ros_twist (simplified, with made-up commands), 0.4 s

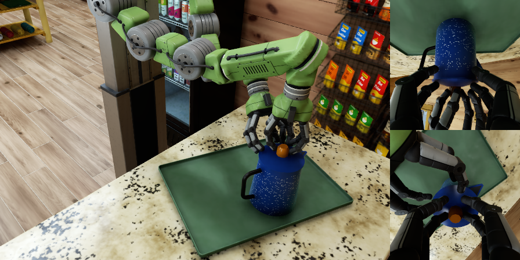R 681 -128 195, -1 0 -100, 91 42 -1, 22, tips 19 -19 147, 18 19 146, -18 22 147, -18 -21 147. L 644 -118 165, 64 -39 -66, 52 85 0, 63, tips 18 40 146, 18 -39 146, -18 -40 147, -18 40 146. Base. Camera 962 -796 730, -54 60 -59, 74 68 2

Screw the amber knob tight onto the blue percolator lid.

right_twist: {linear: {x: 0.017, y: 0.004, z: 0.001}, angular: {x: -0.01, y: -0.01, z: -1.01}}
right_gripper: {position: 0.023}
right_thumb: {thumb_x: 0.000, thumb_y: 0.000, thumb_z: 0.000}
right_index: {index_x: 0.000, index_y: 0.000, index_z: 0.000}
right_middle: {middle_x: 0.000, middle_y: -0.006, middle_z: -0.002}
right_ring: {ring_x: 0.000, ring_y: 0.003, ring_z: -0.002}
left_twist: {linear: {x: 0.000, y: -0.002, z: 0.000}, angular: {x: 0.00, y: 0.00, z: 0.00}}
left_gripper: {position: 0.063}
left_thumb: {thumb_x: 0.000, thumb_y: 0.000, thumb_z: 0.000}
left_index: {index_x: 0.000, index_y: 0.000, index_z: 0.000}
left_middle: {middle_x: 0.000, middle_y: -0.002, middle_z: -0.001}
left_ring: {ring_x: 0.000, ring_y: 0.000, ring_z: 0.002}
cmd_vel: {linear: {x: 0.000, y: 0.000}, angular: {z: 0.000}}
